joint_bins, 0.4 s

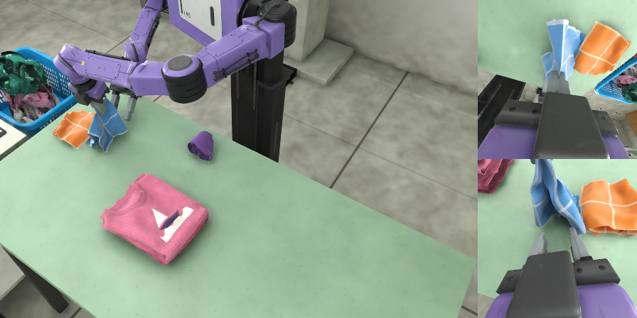R joints 154 139 -24 133 -162 -43 28, 394 -121 831, 69 43 -59, 53 -85 0, 46. L joints 87 4 82 74 -50 -96 125, 459 -84 926, -19 -10 -98, 45 -89 0, 3. Torso joints 785. Base. Camera 802 919 1835, -43 -48 -76, -74 67 0

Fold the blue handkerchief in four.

117 120 132 134 126 135 127 136 128 129 128 124 130 127 123 0 128 128 128 128
